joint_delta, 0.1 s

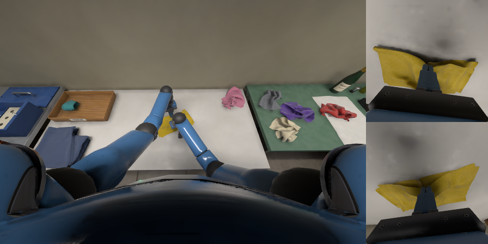R joints -33 12 88 -4 -81 11, 514 50 47, 32 13 -94, -38 93 0, 2. L joints -11 39 48 5 -93 -146, 608 90 42, -14 -6 -99, 38 -92 0, 2. Torso joints 717. Base. Head 0 60. Camera 97 0 826, 50 0 -87, 0 -100 0

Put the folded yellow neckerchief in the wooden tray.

R498494501491535503498 L500500499500500500498 B500500500
